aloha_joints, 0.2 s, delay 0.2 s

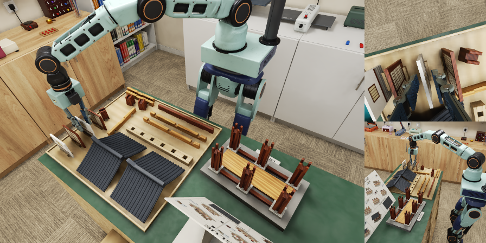R joints 22 68 -15 46 15 67 56, 633 -317 74, 0 0 -100, -100 -1 0, 30. Torso joints 433. Base. Camera 877 382 691, -54 -43 -72, -58 81 -6
[0.389, 1.196, -0.253, 0.794, 0.258, 1.173, 0.978, 0.22, 0.433, 0.000, 0.000, 0.000]

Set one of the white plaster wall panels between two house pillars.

[0.389, 1.194, -0.253, 0.797, 0.258, 1.172, 0.978, 0.00, 0.433, 0.000, 0.000, 0.000]
